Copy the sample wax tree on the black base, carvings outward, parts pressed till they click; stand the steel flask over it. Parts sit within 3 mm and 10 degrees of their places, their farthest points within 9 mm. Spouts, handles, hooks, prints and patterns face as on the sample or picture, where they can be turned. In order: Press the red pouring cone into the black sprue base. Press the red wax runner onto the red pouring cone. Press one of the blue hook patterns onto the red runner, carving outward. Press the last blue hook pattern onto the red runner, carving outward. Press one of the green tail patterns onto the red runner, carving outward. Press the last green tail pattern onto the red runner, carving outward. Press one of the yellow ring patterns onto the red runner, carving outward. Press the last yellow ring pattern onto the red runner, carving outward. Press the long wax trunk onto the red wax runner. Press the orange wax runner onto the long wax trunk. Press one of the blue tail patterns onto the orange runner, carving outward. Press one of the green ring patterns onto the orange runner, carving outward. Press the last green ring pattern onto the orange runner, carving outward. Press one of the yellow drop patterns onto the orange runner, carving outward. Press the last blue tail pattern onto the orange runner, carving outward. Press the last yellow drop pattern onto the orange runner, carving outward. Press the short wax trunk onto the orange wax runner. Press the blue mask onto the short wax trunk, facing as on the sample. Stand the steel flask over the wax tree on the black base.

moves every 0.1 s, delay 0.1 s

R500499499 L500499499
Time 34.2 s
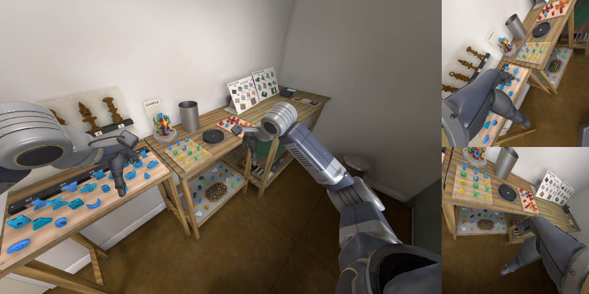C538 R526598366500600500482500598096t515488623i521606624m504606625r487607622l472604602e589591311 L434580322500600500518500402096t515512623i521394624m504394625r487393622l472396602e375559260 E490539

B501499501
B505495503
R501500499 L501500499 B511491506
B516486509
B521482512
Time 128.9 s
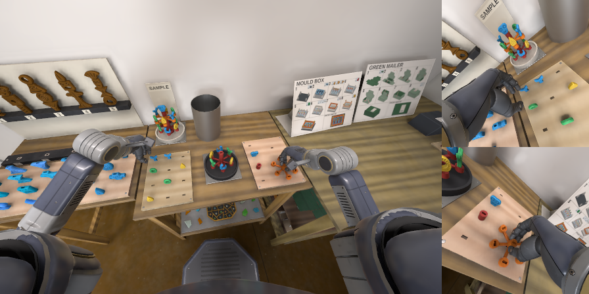C551 R566636336500600500481500598013t515532624i524560625m507560625r491540560l479540554e599618245 L424622337500600500519500402025t515473624i524433625m506433625r490460566l478460559e386605253 E497552

R459475504t501513496i499494498m499493497r500501498l500501498e507492543
R453479505t501514496i499493498m499492497e503492549
R451482505t501515496r499501499l500501499e496492553
R450484504r499501499l500501499e490490555
R450484504e484488556
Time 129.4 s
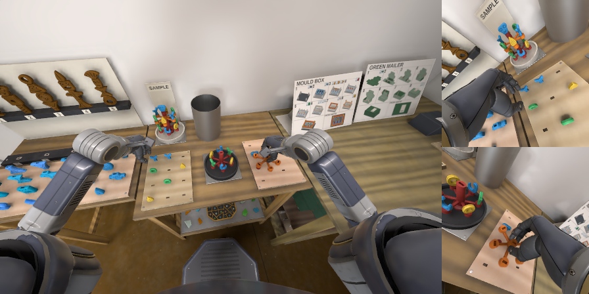C551 R543624339500600500481500598012t515533624i524560625m506560625r490541557l478541552e601614268 L424622337500600500519500402025t515473624i524433625m506433625r490460566l478460559e386604253 E497552

R450484504r500501499e478486556
R450484504e473484554
R450485505e467483550
R450486505i498492497r500502499e463482544
R453488504e463484536
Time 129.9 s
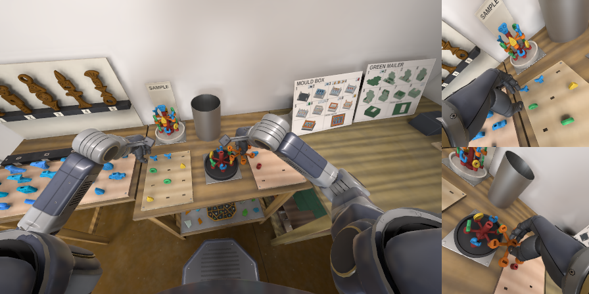C551 R515616341500600500481500598012t516533624i524560626m506560625r490542556l478542551e588606297 L424622337500600500519500402025t515473624i524433625m506433625r490460566l478460559e386604253 E497552

R459492503e467487527
R471498501
R485504500
R495506499
hold
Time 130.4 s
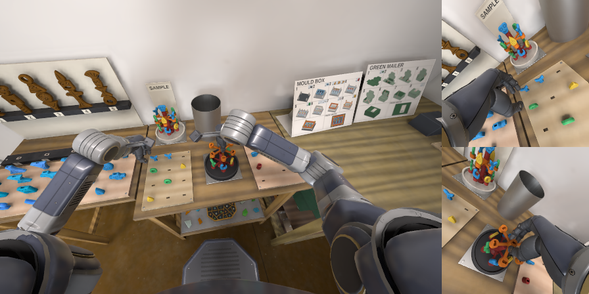C551 R499614343500600500481500598012t515533625i523560625m506560625r490543556l478542551e573600310 L424622337500600500519500402025t515473624i524433625m506433625r490460566l478460559e386604253 E497552

R501500499
hold
hold
R501501499500498500500
R502502499500496500500t500515495i499493498
R502503499
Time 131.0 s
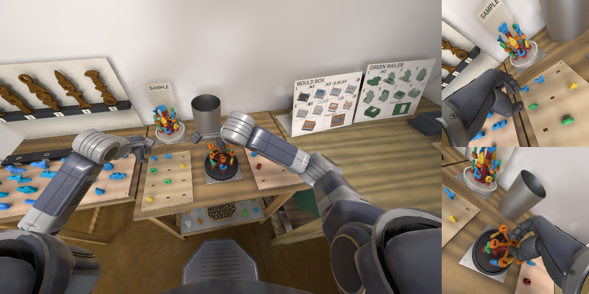C551 R499616343500600500479500598012t515533625i523560625m506560625r490543556l478542551e573601309 L424622337500600500519500402025t515473624i524433625m506433625r490460566l478460559e386605253 E497552

R501504499
R501505499
R501504499
R500502499
hold
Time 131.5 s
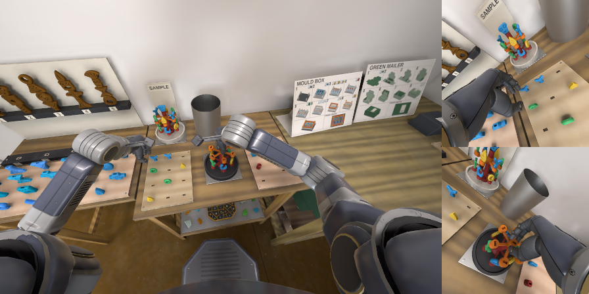C551 R499618343500600500477500597012t515533624i524560626m506560626r490543556l478542551e574603308 L424622337500600500519500402025t515473624i524433625m506433625r490460566l478460559e386605253 E497552

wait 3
R501500499500501500500
R501504499
R501509499
R501511499
R501513499
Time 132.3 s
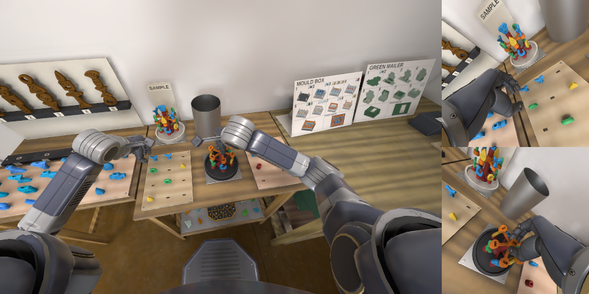C551 R499619343500600500478500598012t515533624i524560625m506560625r490543556l478542551e574604307 L424622337500600500519500402025t515473624i524433625m506433625r490460566l478460559e386605253 E497552

R501513499
hold
hold
hold
R501506500t501511497i499495498m500494498
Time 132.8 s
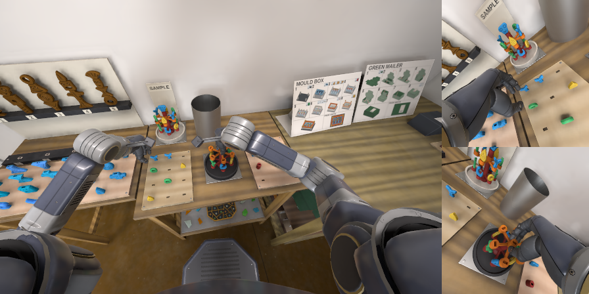C551 R499619344499600501478499598012t515532624i524559625m506560625r490543556l478542551e574604308 L424622337500600500519500402025t515473624i524433625m506433625r490460566l478460559e386605254 E497552

R501501500t500504499i500498499m500498499
R501500499t500499500i500501500m500501500
Rt500498500i500503500m500502500
Rt500498500i500504500m500504500
Rt500496500i500505500m500505500
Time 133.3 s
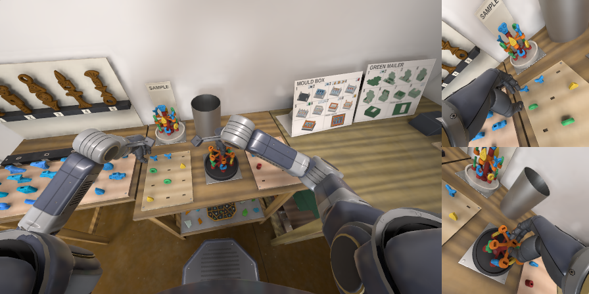C551 R499619343500600499478501598015t515530624i524561625m506561625r490543556l478542551e574604307 L424622337500600500519500402025t515473624i524433625m506433625r490460566l478460559e386604253 E497552

Rt500494500i500506500m500506500r500498504l500500503
Rt500493500r500499503l500499503
Rr500498506l501498506
R501498499t500496500r500499504l500499503
R501493499r500500504l500500503e501494504
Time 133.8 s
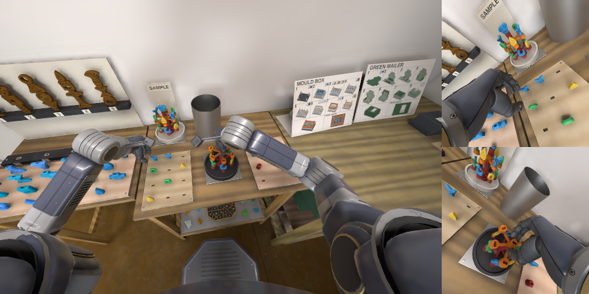C551 R499619343500600500478500598028t515524624i524568625m506568625r490542560l478540555e574604307 L424622337500600500519500402025t515473624i524433625m506433625r490460566l478460559e386604253 E497552

R504487499t500501500r500500502l500500502e502491505
R517485499t500503500r500500502e511495499
R533487499r500500502e523500490
R546493500500501500500r500500502l500500501e533505479
R553499500t500498500i500503500m501503500r500499501e536509470
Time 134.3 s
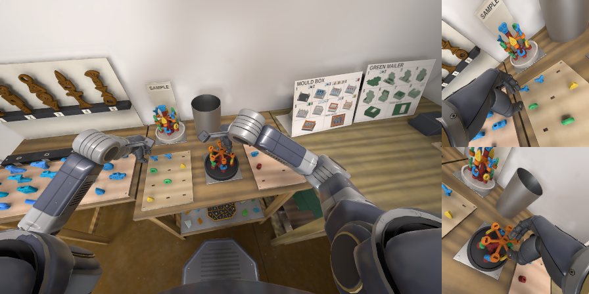C551 R506613343500600500478500598028t515525624i524568625m506568625r490541565l478540558e579602306 L424622337500600500519500402025t515473624i524433625m506433625r490460566l478460559e387605253 E497552

R554503500r500499501e535512463
R553505500l501499501e531512460 L500499499
R553505500500501500500m500501500e527511459 L499497502
R553505500e523509459 L499496507
R553504500e518507460 L499506515
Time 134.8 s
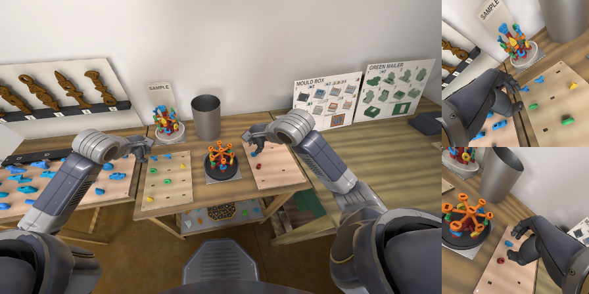C551 R534615344500600500480500598033t515523624i524571625m507571625r490540566l479539560e597608287 L424622337500600500519500402025t515473624i524433625m506433625r490460566l478460559e386604254 E497552

R553505501e514507462 L498519522
R553505501500501499500e510506466 L497528521
R551506500e508505468 L497530515
R545508499e505504473 L499526507
R536509499500501500500e502504479 L500521501
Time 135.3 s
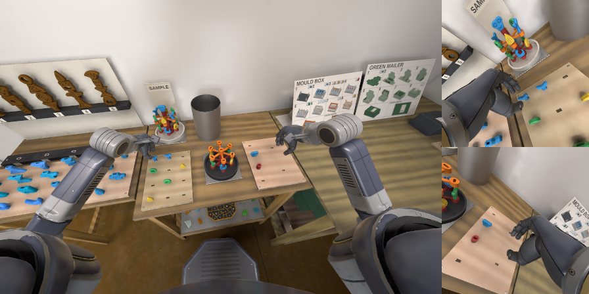C551 R563618345500600500481500598033t515523624i524571625m507571625r490540566l479539560e604611266 L422632347500600500519500402025t515473624i524433625m506433625r490460566l478460559e388606257 E497552

R523508499 L500515499
R512508500 L500509499
R504505500 L499504499
R501501499 L499501499
hold
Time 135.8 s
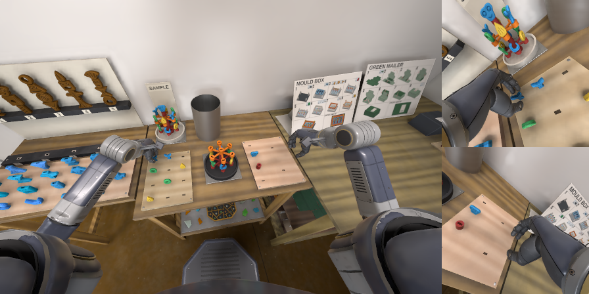C551 R575622345500600500481500598033t515523624i524571625m507571625r490540566l479539560e604613259 L422640348500600500519500402025t515473624i524433625m506433625r490460566l478460559e390610255 E497552

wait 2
R500500499
Lt500495500i500504500m500504500
L500499500
Lt500495500i500504500
Lt500496500i500505500m500504500
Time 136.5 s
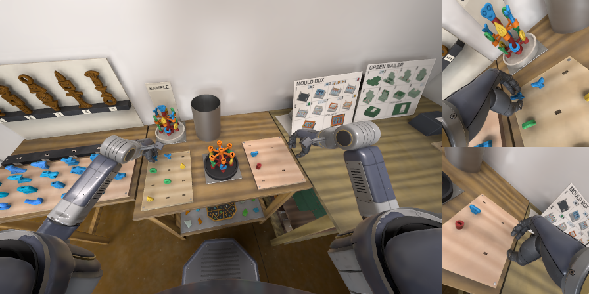C551 R575622345500600500481500598033t515523624i524571625m507571625r490540566l479539560e604613259 L422640348500600500519500402019t515470624i524436625m506436625r490460566l478460559e390610255 E497552

Lt500496500
Lt500496500i500505500m500504500
Lt500496500i500504500m500504500
Lt500497500m500504500
Lm501500500
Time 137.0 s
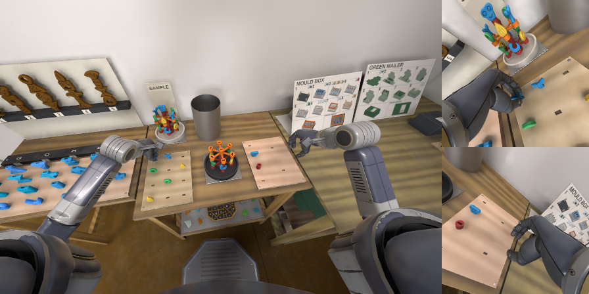C551 R575622345500600500481500598033t515523624i524571625m507571625r490540566l479539560e604613259 L422639348500600500519500402007t515464624i524443625m506441625r490460566l478460559e390610255 E497552

Lt501493498i499503499m500501499r500500499l501500499
Lt501488496i498506498m500504498r500500497l501500497
Lt501487495i498506497m499506497
Lt501487495i498508497m499507497r500500497
Lr500500497l501499498
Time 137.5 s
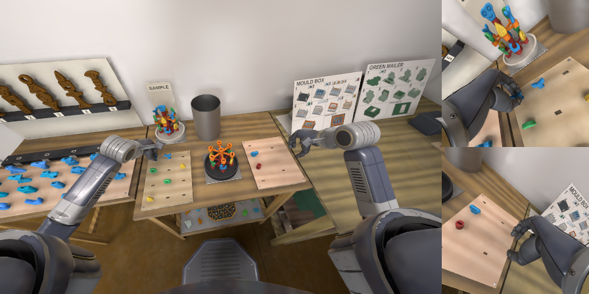C551 R575622345500600500481500598033t515523624i524571625m507571625r490540566l479539560e604613259 L422639348500600500519500402004t515462624i523444625m506442625r490460563l479460557e390610255 E497552

L500496499t502488496l501499498
L500490499m500506498r500500497l500500498
L504480498500505500500l500500498
L512469498500514500500r500499497l500500498
L523464497500523500500
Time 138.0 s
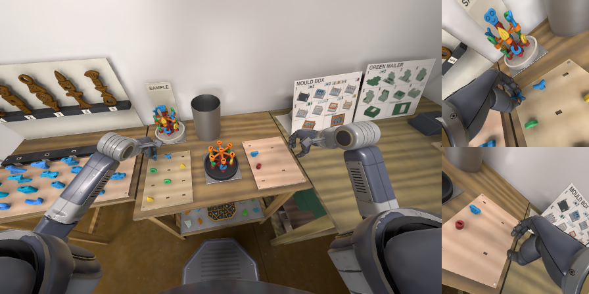C551 R575622345500600500481500598033t515523624i524571625m507571625r490540566l479539560e604613259 L423635348500600500516500401004t515462624i523444625m506443625r490460559l479460554e389608256 E497552

L535468495500529500500t501488496r500499498l500499498e489477518
L544474494500532500500
L548479494500533500500
L550483495500533499500i499507498r500499499
L550485495500532499500
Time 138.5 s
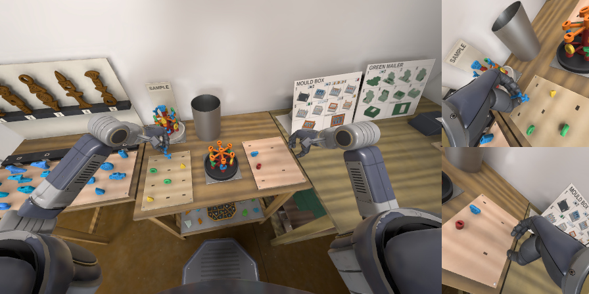C551 R575622345500600500481500598033t515523624i524571625m507571625r490540566l479539560e604613259 L442620346499600500464500407004t515462624i523444625m506443625r490459557l478459551e385598267 E497552

L551485494500532499500e510485535
L551485493500533499500r500498499e513484537
L550486493500533499500e519486538
L550486494500532500500e525487539
L550486494500532500500e530486540
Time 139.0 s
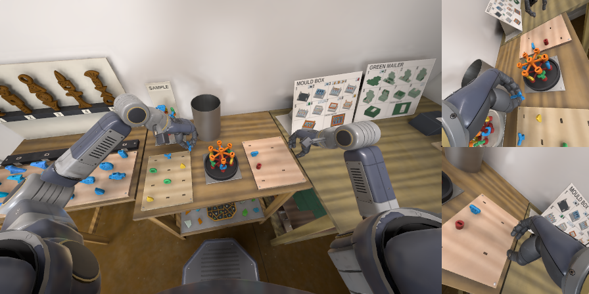C551 R575622345500600500481500598033t515523624i524571625m507571625r490540566l479539560e604613259 L470611343500600500416500446004t515462624i523444626m506443625r490457556l478459551e391590286 E497552

L550486494500532499500e535486539
L550487494500532499500e541486537
L551490493500532499500e546486534
L546497494501530500500
L537506495501526500500
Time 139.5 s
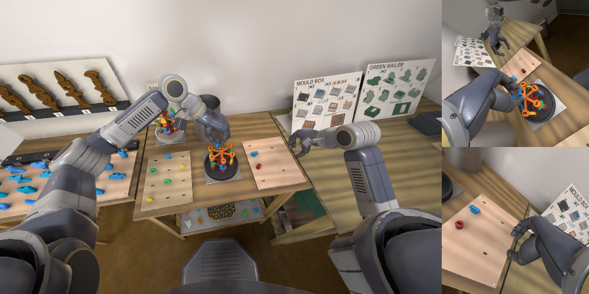C551 R575622345500600500481500598033t515523624i524571625m507571625r490540566l479539560e604613259 L498605340500600499400500504004t515462624i523444626m506443625r490457555l478459551e411582307 E497552

L525512496500519499500
L511513497500510499500
L501510498
L498504499500501500500
L498500499
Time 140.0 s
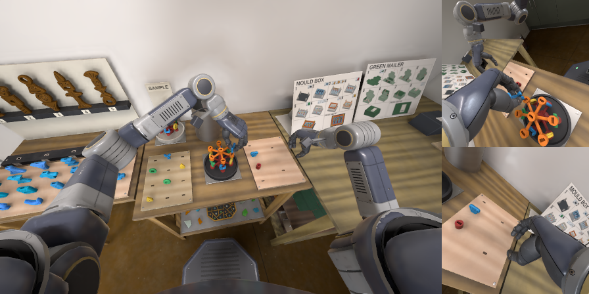C551 R574622345500600500481500598033t515523624i524571625m507571625r490540566l479539560e603613259 L510610339500600500406500533004t515462624i523444626m506443625r490457555l478459551e424582312 E497552

hold
hold
hold
hold
L497499499
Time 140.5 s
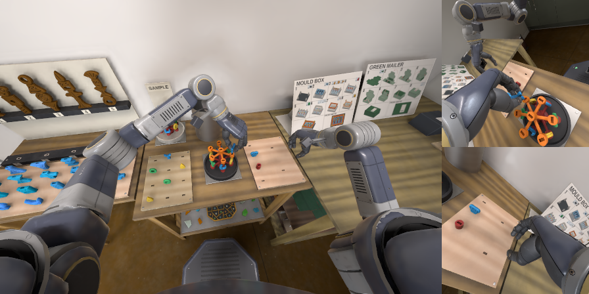C551 R575622345500600500481500598033t515523624i524571625m507571625r490540566l479539560e603613259 L510610339500600499406500533004t515462624i523444626m506443625r490457555l478459551e424582312 E497552

hold
hold
hold
L500501498500497499500
L501503497500495499500
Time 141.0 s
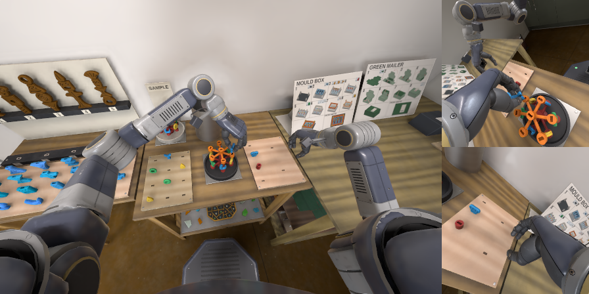C551 R575622345500600500481500598033t515523624i524571625m507571625r490540566l479539560e603613259 L509610339500600500406500533004t515462624i523444626m506443625r490457555l478459551e424582312 E497552

L500504497500496500500
L499505497
L499506499
L499506500
hold
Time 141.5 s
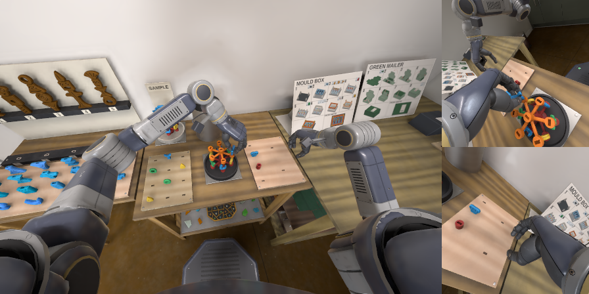C551 R575622345500600500481500598033t515523624i524571625m507571625r490540566l479539560e603613259 L510613339500600499404500528004t515462624i523444626m506443625r490457555l478459551e423584311 E497552

L499501499
hold
hold
L498503499t501485494i499509496m500507496r499500501
L498506499t503475489i498514494m499512494
L498508499t503470486i497515493m499514493e498501499
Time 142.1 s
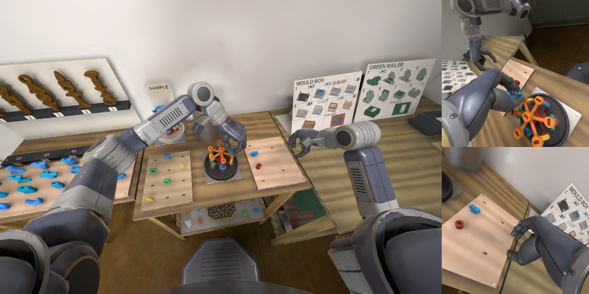C551 R575622345500600500481500598033t515523624i524571625m507571625r490540566l479539560e603613259 L510614339501600499404501528003t515462624i524445625m506443624r490457556l478459551e423585311 E497552

L498510499
Lt504470485
Lr500500499
hold
hold
L498503499t503477490i497512495m500510495
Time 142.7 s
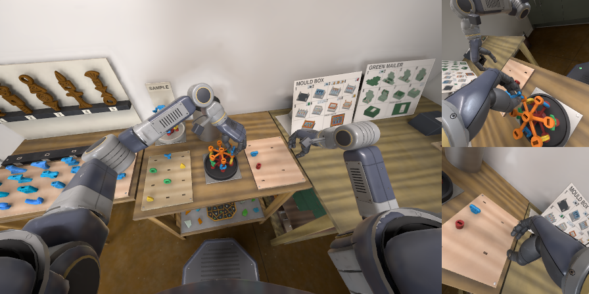C551 R575622346500600500481500598033t515523624i524571625m507571625r490540566l479539560e603613260 L510615339501600500404501528002t514461623i524445625m506443624r490457556l478459551e423585311 E497552

L498498499t501492498i499504499m500504499
Lt500501500i500499500m500499500
L499499499t500502500i500498500m499498500
Lt500502500i500497500m500497500
Lt500503500i500496500m500496500
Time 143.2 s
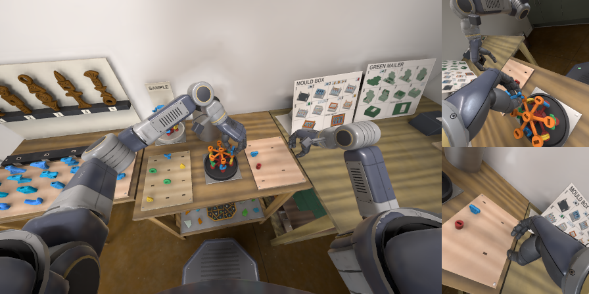C551 R575622345500600500481500598033t515523624i524571625m507571625r490540566l479539560e603613259 L510614339500600499404500528007t515464624i524443625m505441624r490457556l478459551e423584311 E497552

Lt500506500i500494500m500495500r500501502l501502502
Lr500502506l501502505
Lm501498501r500501504l501502505
Lr501503504
L499493499r500502504l500500502
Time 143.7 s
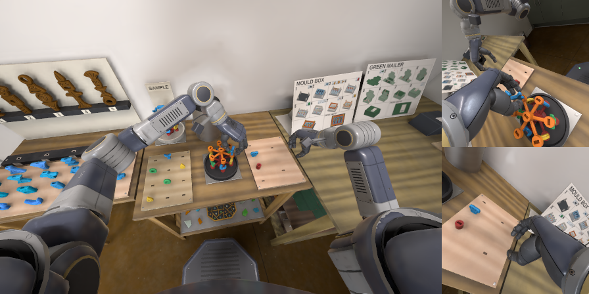C551 R575622345500600500481500598033t515523624i524571625m507571625r490540566l479539560e603613259 L510614339500600499404500528019t514470624i524437625m506436625r490458561l479461555e423584311 E497552

L496486499501498500500l500500502
L484485498501490500500r500500502
L469489496500480500500r500500502l500500502e465501485
L456498495500471500500r500499502e453508474
L445509495500466501500t501503500i500498500m499506497e450515464
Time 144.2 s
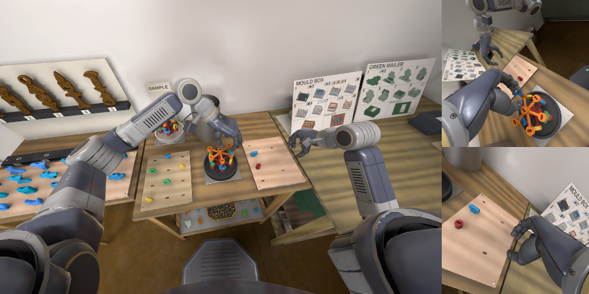C551 R574623345500600500481500598033t515523624i524571625m507571625r490540566l479539560e603613259 L501608338501600500400501508027t514470624i524436625m507421629r490461565l478461559e414584308 E497552

L439517496499464501500m498522494e452518456
L435522498498463503500m496541494e457517453
L431522501499462504500m491561497e464516451
L427520504499460504500m483581503e469514449
L440517496499462500500m496529494e479515452
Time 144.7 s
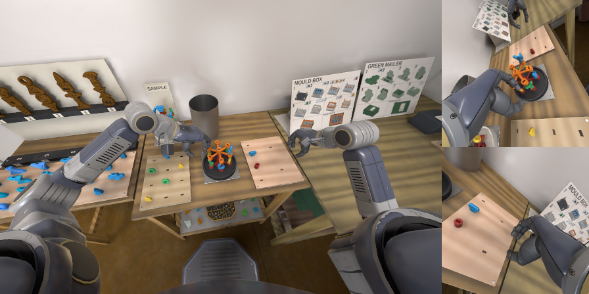C551 R573623346500600500481500598033t515523624i524571625m507571625r490540566l479539560e601613260 L475614337501600501412501453035t515473624i524433625m509414627r490460566l478461559e389593285 E497552

L449515494500463501500m500497502e486515455
L453514493500464502500m501489505e492515457
L452514494499464502500e496516458
L450516495499464501500m500496502e501516462
L449517496500465500500e505516465
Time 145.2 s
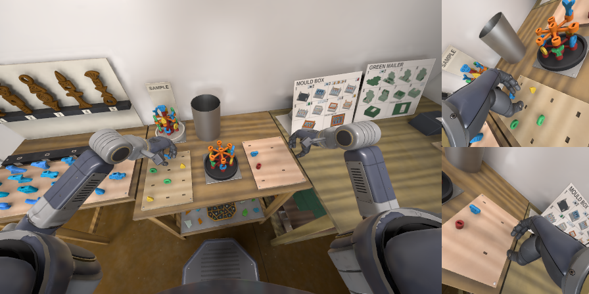C551 R575622345500600500482500598033t515523624i524571625m507571625r490540566l479539560e603613260 L444624334500600500469500405025t516473624i524433625m506434625r490460566l478461559e384602259 E497552

L452519496500468500500e508515471
L460520496499472501500
L476522497499481501500
L491523498500491501500
L498519499500497501500
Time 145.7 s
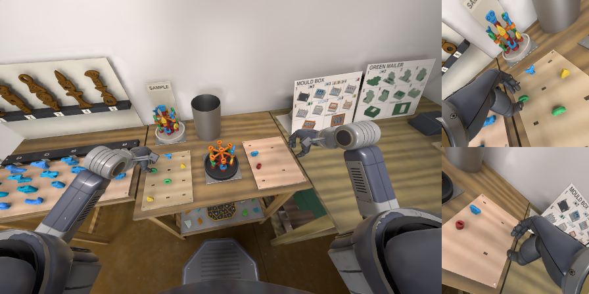C551 R575622345500600500481500598033t515523624i524571625m507571625r490540566l479539560e604613260 L425634332501600500516500401025t515473624i524433625m506433626r490460566l478461559e390610244 E497552

L500511499
L500505499
hold
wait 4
L501500499
hold
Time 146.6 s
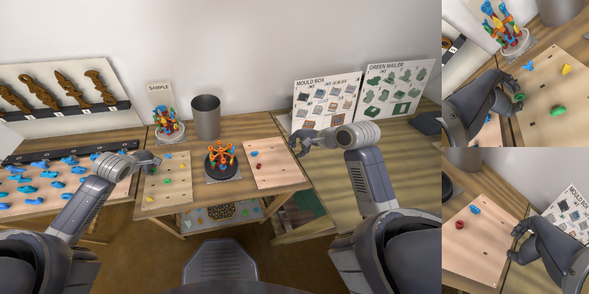C551 R575622345500600500481500598033t515523624i524571625m507571625r490540566l479539560e604613259 L425639332500600500518500402025t515473624i524433625m506433626r490460566l478461559e392613241 E497552

hold
hold
Lt500496501i500505500m500506500
hold
L501499499t499496500i500505500m500506500
Lt499494500i500506500m500506500
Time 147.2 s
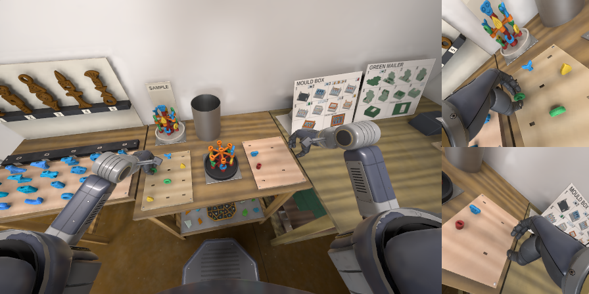C551 R575622345500600500481500598033t515523624i524571625m507571625r490540566l479539560e604613259 L425640332500600500518500402017t516470625i524437625m506438626r490460566l478461559e392613241 E497552

Li500505500m500506500
Lt500495500i500505500
Lt501497499i499502499m500502499
Lt501492498i499504499m500504498r500500498l501500499
Lt501487496i499506498m500506497r500500497l501499497
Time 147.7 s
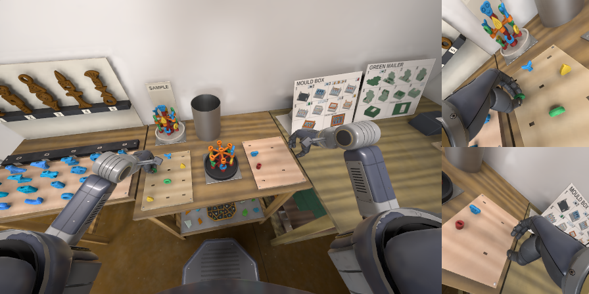C551 R575622345500600500481500598033t515523624i524571625m507571625r490540566l479539560e604613259 L425639332500600500518500402006t515465625i524443625m506444626r490460566l478461559e392613242 E497552

Lt501486495i499507498m500507497r500500497
Lt501486495i499508497m500508497r500500497l501500497
Lr500500497l500500498
L500497499r500500497l500500498
L500491498r500500497l500499498
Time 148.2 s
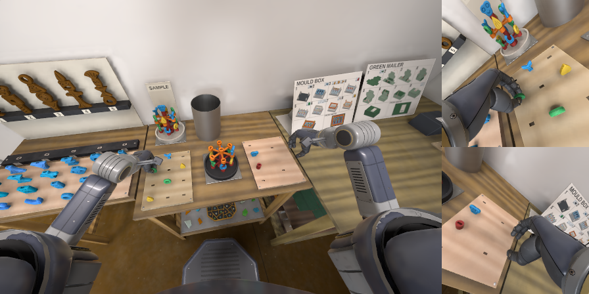C551 R575622345500600500481500598033t515523624i524571625m507571625r490540566l479539560e604613259 L425639332500600500518500402004t515463624i524445625m507445626r490460561l479460555e392613241 E497552

L507483500500503500500
L519477503500508500500r500499497l500499498
L530475506500512500500e491487532
L539476508500515500500e493485539
L544478509500516500500m498508496r500499499l500499499e498486544
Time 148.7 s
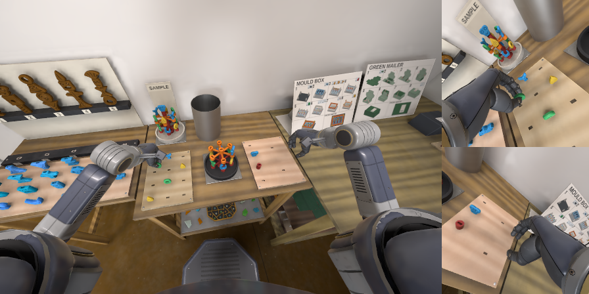C551 R575622345500600500481500598033t515523624i524571625m507571625r490540566l479539560e604613260 L435629334500600500505500400004t515463624i524445625m507445626r490459557l478459552e389609251 E497552

L546479509500516499500e503486546
L546480509500516499500e507485545
L546480509501516500500t502486495m500508496r499499499e510484545
L546480508501516500500e514483544
L546481509500516499500e517483542
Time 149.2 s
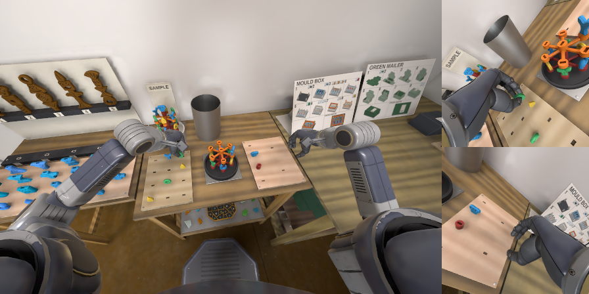C551 R575622345500600500481500598033t515523624i524571625m507571625r490540566l479539560e604613259 L460618340499600500475500403003t515463624i524445625m506445625r490458556l478458551e391601275 E497552

L545481509500517499500e520482539
L545480509500517500500e523482537
L546480509500516500500e527481536
L546481509501516499500e528482532
L546484509501516499500e529483528
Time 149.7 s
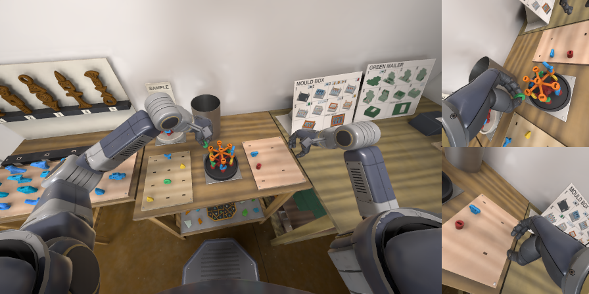C551 R575622345500600500481500598033t515523624i524571625m507571625r490540566l479539560e604613259 L485608346499600500446499416003t515463624i524445625m507445625r490458556l478458551e403590297 E497552

L546488509500516499500
L541497508500515499500
L531510505501512499500
L518516503501508500500
L506515500500504500500
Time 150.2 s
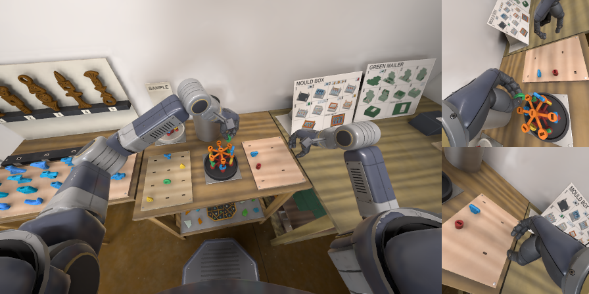C551 R574622345500600500481500598033t515523624i524571625m507571625r490540566l479539560e603613259 L506607350500600500426500433003t515463624i524445625m507445625r490458556l478458551e417585309 E497552

L500509499
L498504499
hold
hold
hold
L500500499
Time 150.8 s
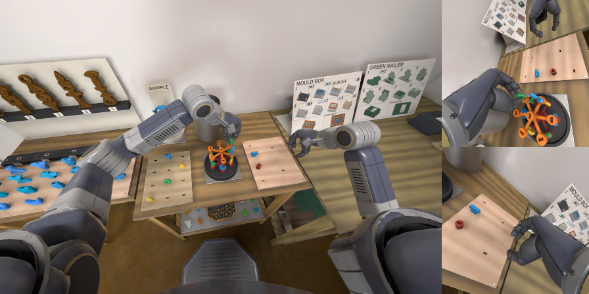C551 R575622345500600500481500598033t515523624i524571625m507571625r490540566l479539560e603613259 L507610351500600500424500435003t515463624i524445625m507445625r490458556l478458551e419587308 E497552

L500502500
L500504500
L499505499
L499505498
L499505498
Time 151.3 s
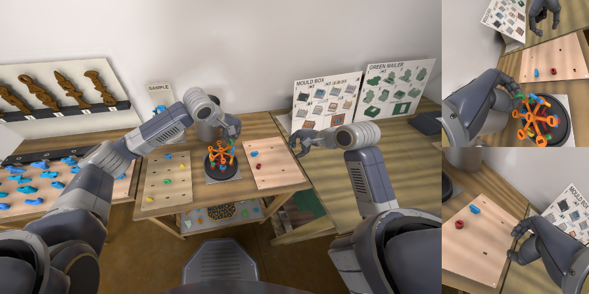C551 R575622345500600500481500598033t515523624i524571625m507571625r490540566l479539560e603613259 L508612351500600500424500435003t515463624i524445625m507445625r490458556l478458551e419588308 E497552

L499503499
hold
hold
hold
L499503498t503478491i497510496m499512494
L499506498t504469485i496515494m498516491e497502498
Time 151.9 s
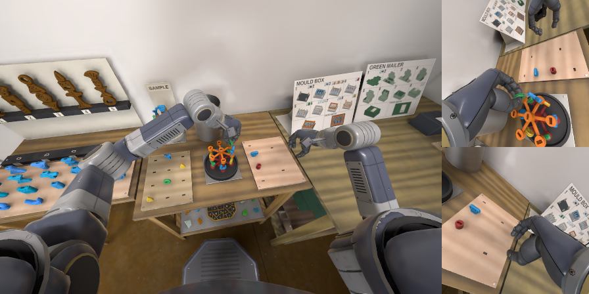C551 R575622345500600500481500598033t515523624i524571625m507571625r490540566l479539560e603613259 L508614351500600500424500435003t515463624i524445625m507445625r490458556l478458551e419589308 E497552

L499508498i496515493m498517490e497502498
L499509499t504469485
L499509498
Li498515494m497516491
L498509499
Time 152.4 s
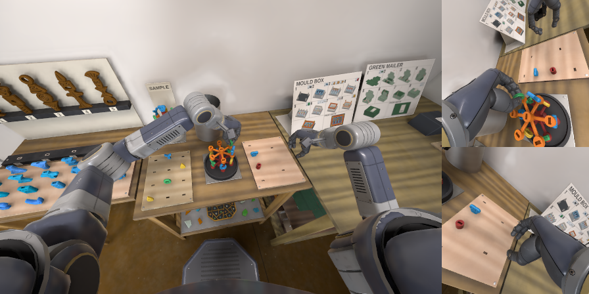C551 R575622345500600500481500598033t515523624i524571625m507571625r490540566l479539560e603613260 L508615351500600501424501435002t515462624i523445625m507446625r490458556l478458551e418590308 E497552

hold
L498508498t503476490i496511496m497512494
L498503498t500491497i498504498m499504498
L498499498t500501500i500499500m501500500
L499498499t500502500i501498500m501498500
